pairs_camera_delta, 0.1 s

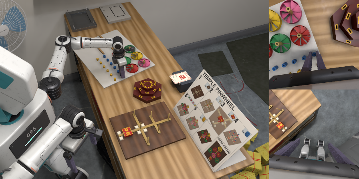R -202 264 1023, 1 69 73, -44 65 -62, 128. L -80 -94 1656, 7 67 74, 36 67 -65, 17. Base. Camera 1160, 0 -69 -73

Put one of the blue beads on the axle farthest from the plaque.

L: position x=+0 y=+0 z=+0 grip=-17 | base forward=+0 left=+0 turn_left=+0.0
